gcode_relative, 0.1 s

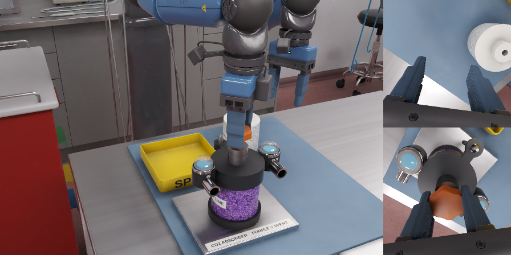R 687 -111 197, 0 0 -100, -69 73 0, 39. L 533 107 164, 6 -10 -99, -90 -44 -2, 58. Base. Camera 1210 -449 555, -79 37 -49, 42 91 0

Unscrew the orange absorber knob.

T1 G91 G1 X0.0 Y0.0 Z0.0 A0.0 B0.0 C12.3 S28.0
